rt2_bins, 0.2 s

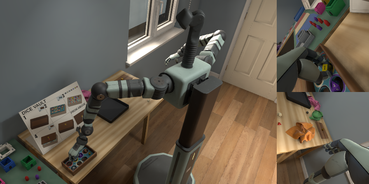R 438 -406 213, 0 2 -100, 73 68 2, 81, tips 13 -10 103, 18 89 104, 3 90 105, -11 90 102. L 265 636 29, 1 1 -100, 16 -99 -1, 12, tips 12 -26 105, 20 -50 106, 5 -52 105, -8 -36 48. Base. Camera -529 970 1194, 55 -57 -62, -67 -73 8

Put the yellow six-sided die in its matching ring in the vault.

0 128 128 128 128 128 128 0 128 128 128 128 128 128 128 128 128 128 128 128 128 128 128 128 128 128 223 127 134 130 129 123 130 128 126 129 128 128 128 128 128 128
